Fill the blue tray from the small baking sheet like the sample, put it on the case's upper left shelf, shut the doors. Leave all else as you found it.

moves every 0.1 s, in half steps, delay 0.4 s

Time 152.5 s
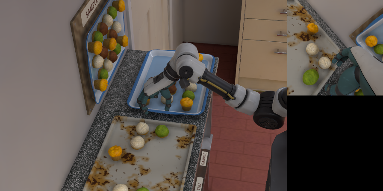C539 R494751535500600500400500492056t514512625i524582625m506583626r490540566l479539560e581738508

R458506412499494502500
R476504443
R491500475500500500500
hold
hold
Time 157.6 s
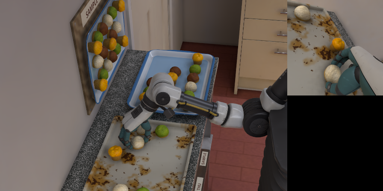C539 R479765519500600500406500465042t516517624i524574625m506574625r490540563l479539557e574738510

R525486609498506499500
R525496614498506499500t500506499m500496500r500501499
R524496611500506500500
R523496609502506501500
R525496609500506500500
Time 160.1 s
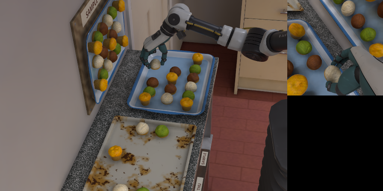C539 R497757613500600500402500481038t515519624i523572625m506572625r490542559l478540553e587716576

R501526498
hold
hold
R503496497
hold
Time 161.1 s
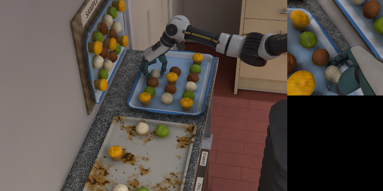C539 R496769613500600500402500481037t515520624i523572625m506572625r490542559l478540553e584718573

hold
R503494499t500502500i500499500m500498500
R503492497t500499500i500499500m500499500
R502490496t500498500i500502500m500502500
R502486496t500496500i500505500m500505500
R501464498t500492500i500510500m500511500r500500502l500500502
R502438494t500494500m500509500r500500503l500500503
R503418477m500505500r500500503l500500503
R504416452500496500500r499500503
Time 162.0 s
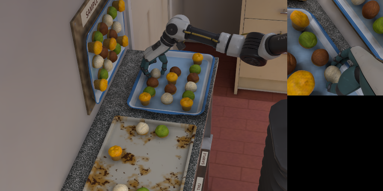C539 R497768613500600500402500481042t514517624i523574626m506574626r490542559l478540553e585718573

R506440422500490500500t501500500l500500502
R506468401500484500500r500500502
R505492387498484499500r500500502
R504496385498484499500l501500501
R506498386498486499500r500499501
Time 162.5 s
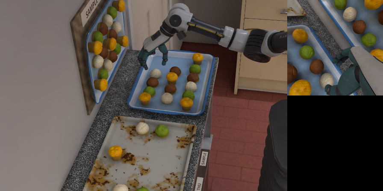C539 R497751603500600501403500477056t515511624i523582626m506582626r490542563l478540557e590718577

R506496386500484500500l500499501
R505496387500484500500r500499501l500499501
R505496387500484500500
R505498387498486499500
R505498387498486499500
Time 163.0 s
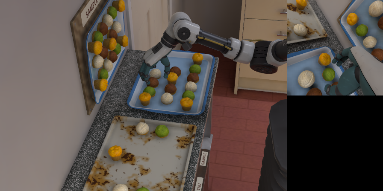C539 R498751578500600500406500465056t515511624i523582626m506582626r490541565l478540559e593728568

R505498387500484500500
R504498389500484500500
R505502396500488500500
R505504409
R503504445
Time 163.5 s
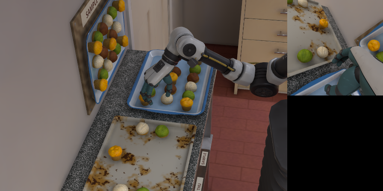C539 R499751550500600500412500453056t515511624i523582626m506582626r490540566l478539559e588738548

R501500477
hold
hold
hold
hold
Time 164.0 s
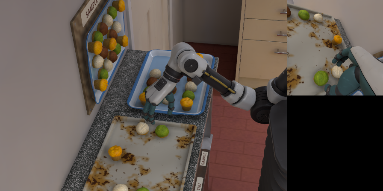C539 R500752532500600500414500449056t515511624i523582626m506582626r490540566l478539559e585743528

hold
hold
R499498497
hold
hold
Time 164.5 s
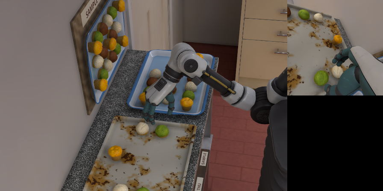C539 R500752532500600500414500449056t515511624i523582626m506582626r490540566l478539559e585743528

hold
R503520497t500502500m500499500
R503544497t500506500i500497500m500497499r500500499l501500499
R505560498t500501500i501500500m500499500r500499500l501500500
R505560498i501500500r500500501
R503550497r500500501
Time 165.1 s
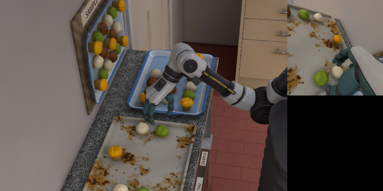C539 R499752532500600500414500449056t515511624i523582626m506582626r490540566l478539559e585743528

R503538497
R501520498
hold
R501498498
hold
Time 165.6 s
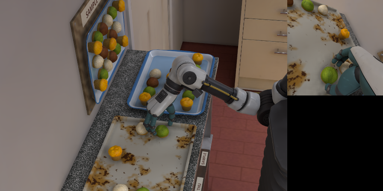C539 R500766532500600500414500449053t515513624i524581626m506581626r490540566l479539559e591745527

hold
hold
hold
R500496500
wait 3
Rt500505500i500495500m500495500
hold
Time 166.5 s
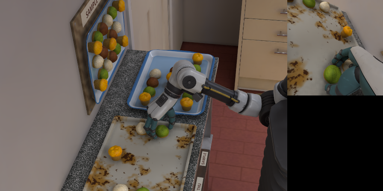C539 R500769532500600500414500449054t515513624i524581626m506581626r490540566l479539559e592746527

Rt500505500i500495500m500495500
Rt500504500i500494500m500495500
Ri500494500m500494500
Rt500499500i500494500m500500499
Rt500503500i499499500m500499499r500500499
Rt500507499i499499499m500498499r500500497l500500498
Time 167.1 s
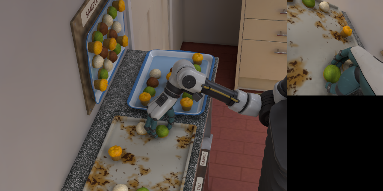C539 R500768532500600500414500449044t515517624i524576626m506576626r490540566l479539559e592746527

R501482498t501508499
R501452498i500497499m500496499r500500497l500500497
R501426509500502500500r500500497
R502416531500504500500t500505500r500500497l501501498
R503430562500506500500m500497500l501501498
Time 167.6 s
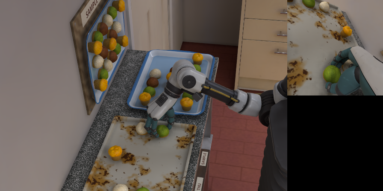C539 R500768532500600500414500449041t515518624i524573625m506574625r490540564l479539558e591745527

R502460591500510500500
R503486609498514499500r500501498l500501499
R502496613498514499500
R502498611500512500500t499506499i500497500m500496499r500501499l500500499
R502496611502512501500
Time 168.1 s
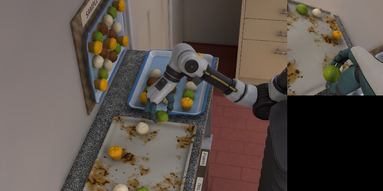C539 R500753541500600500413500452039t516519625i524572625m506573625r490540561l479540555e589741542

R502496611502514501500
R502496611500514500500
R502498613500514500500
R502496613502512501500
R502496613501512503500
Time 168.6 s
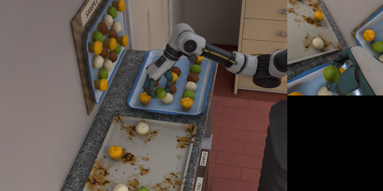C539 R500752570500600500408500462038t515519624i524571625m506573625r490541559l479541553e595730567

R502496611501514503500
R502498611500514500500
R502500611500514500500
R502508607502512501500
R501520593
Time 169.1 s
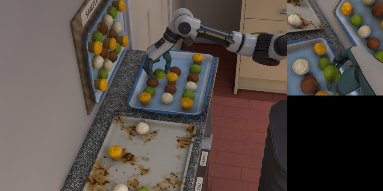C539 R500752599500600499404500472037t515520624i524571625m506572625r490541559l479541553e595718578

R501520561t501506499
R502510527
hold
hold
hold
